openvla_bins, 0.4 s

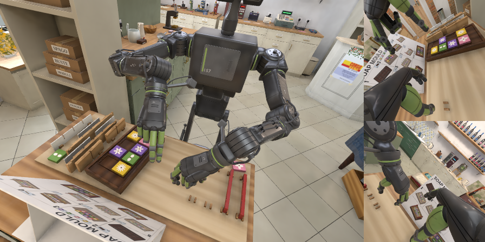R -73 70 521, -11 85 52, 4 52 -85, 96, tips 15 -12 123, 23 106 124, 6 106 125, -10 40 66, -21 39 60. L 25 189 561, -10 76 64, 99 4 11, 60, tips 15 -9 125, 24 -84 125, 6 -84 126, -10 -40 66, -21 -39 59. Base. Camera 647, 10 -76 -64

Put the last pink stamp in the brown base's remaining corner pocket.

121 123 140 142 166 153 255 128 128 128 128 128 128 128 128 128 128 128 128 128 128 128 128 128 128 128 128 128 162 128 128 128 128 128 128 128 128 128 128 128 128 128 128 128 128 128 128
